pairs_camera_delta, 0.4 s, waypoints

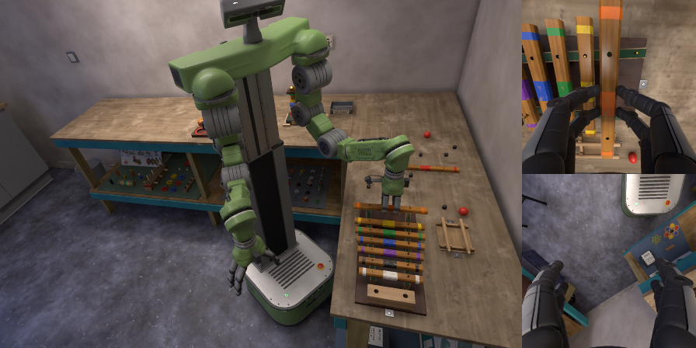R -18 297 939, 15 77 62, 79 -48 39, 126, tips 18 -74 147, 18 74 147, -18 74 147, -18 -74 147. L 460 117 1116, 15 77 62, 27 -64 72, 18, tips 19 16 146, 18 -18 146, -18 -18 146, -18 16 146. Base. Camera 955, -15 -77 -62

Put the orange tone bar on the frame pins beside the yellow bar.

R: position x=+0 y=+0 z=+0 | L: position x=+2 y=+0 z=+1 rotation rx=+0.0 ry=+0.0 rz=+0.0 grip=-15 thumb thumb_x=+0 thumb_y=-15 thumb_z=-7 index index_x=+0 index_y=+22 index_z=-10 middle middle_x=+0 middle_y=+22 middle_z=-10 ring ring_x=+0 ring_y=-23 ring_z=-10 | base forward=+0 left=+0 turn_left=+0.0
